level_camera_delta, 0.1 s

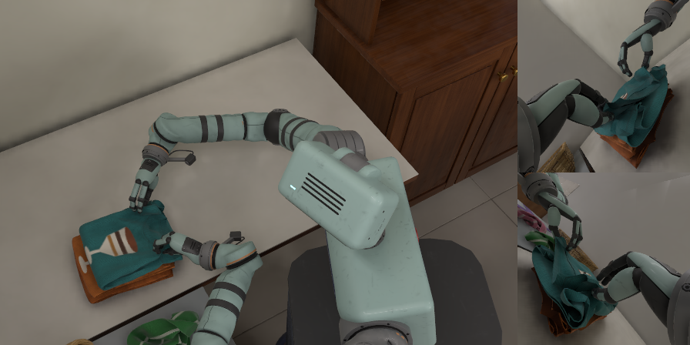R -271 1239 818, -23 73 -64, -25 -68 -69, 15, tips 13 26 104, 18 53 105, 4 54 105. L -208 1246 707, -66 73 17, 71 68 -19, 1, tips 13 -33 104, 18 -46 105, 3 -47 104. Base. Camera 1331, 1 80 60, 100 -1 0

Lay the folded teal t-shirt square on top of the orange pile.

R501502502500500500495t500502500i500498500m500498499 L500500500500500500499t501490496i499507498m500502499 B500500500
